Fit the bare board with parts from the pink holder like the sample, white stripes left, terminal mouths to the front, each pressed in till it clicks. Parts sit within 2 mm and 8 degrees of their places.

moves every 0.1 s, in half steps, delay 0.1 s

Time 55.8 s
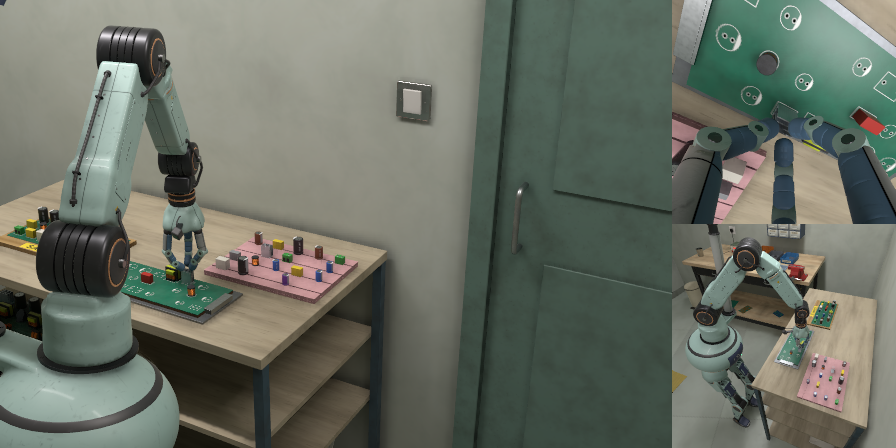C524 R415716674500600500412500548010t500487646i511506647m489506647e408585619

Rt500504501i495497500m505497500
Rt500504501i495497500m505497500
Rt500505500
R500504500t500502499i497498498m503498498
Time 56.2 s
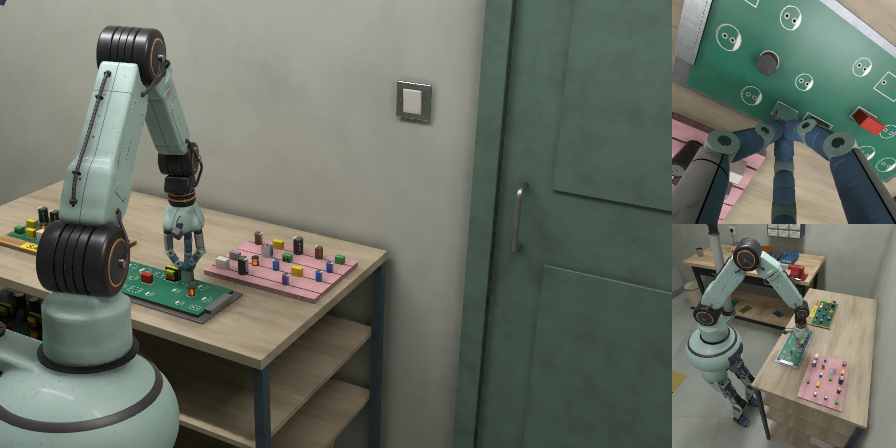C524 R415716674500600500412500548000t500491648i507504648m493504648e408585619

R500510500t500505497i492496496m507496496
R500516500t500505497
R500522500
R500532500m507497497
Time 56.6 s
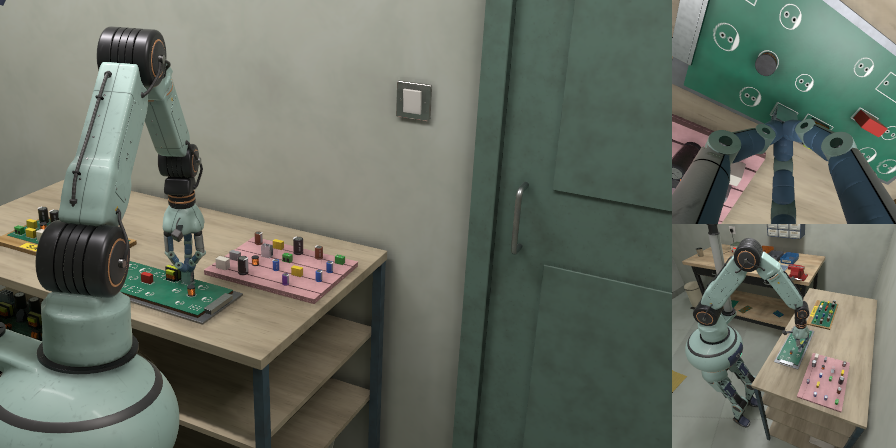C524 R415717674500600501412500548000t500492647i506502647m493502647e409586620

R502538501t500507497i491496496m509496496
R502540501t500508497i490496495m510496495
R502538501
R502526501
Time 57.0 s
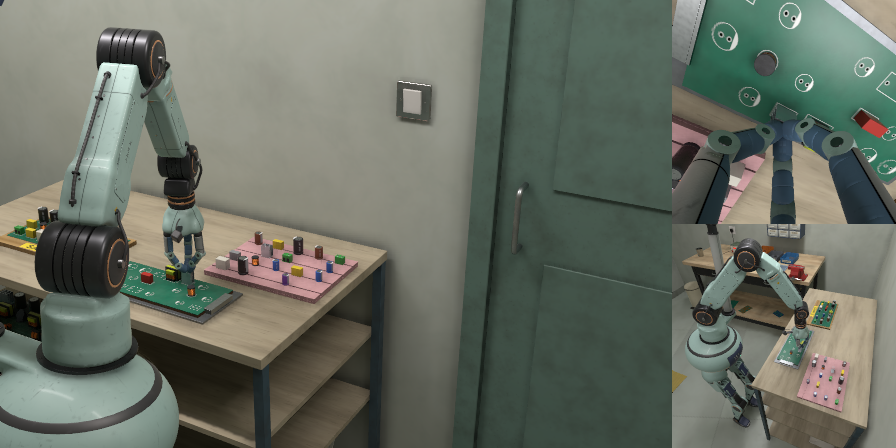C524 R415717674500600501413500548000t500492647i506502647m493502647e409586620

R502514501
R500504500
R500492500
R500484500
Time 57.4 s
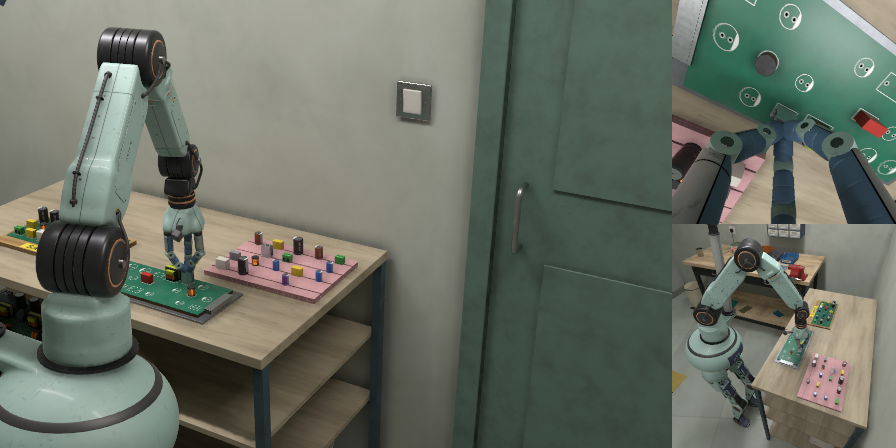C524 R415717674500600500412500548000t500493647i506503647m494503647e409585619

R500480500t500507496i489494494m511494494
R500488500t500508495i488493493m512493493
R500496500t500509495i487493492m513493492
Rt500510495i486492492m514492492
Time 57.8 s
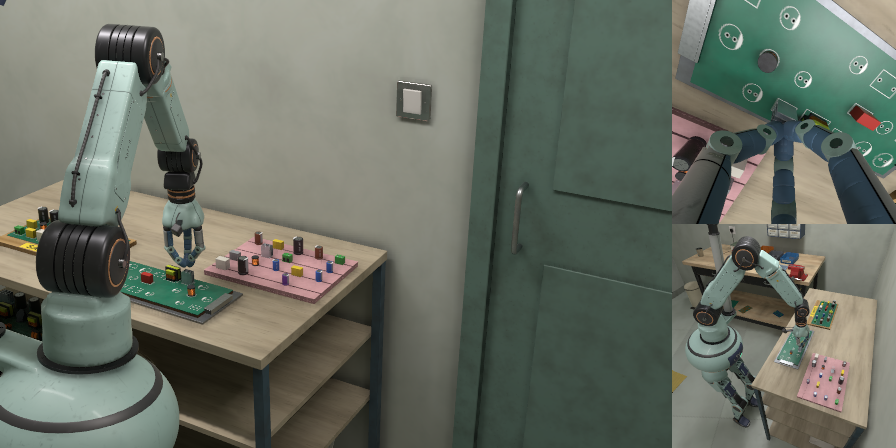C524 R415714674500600500412500548000t500493647i506503647m494503647e408584618

hold
R500498500m513493492
R504490501t500504496i493496494m507496494
R513480506t500494499i504503498m496503498
R532476517t500487500i512507499m488507499
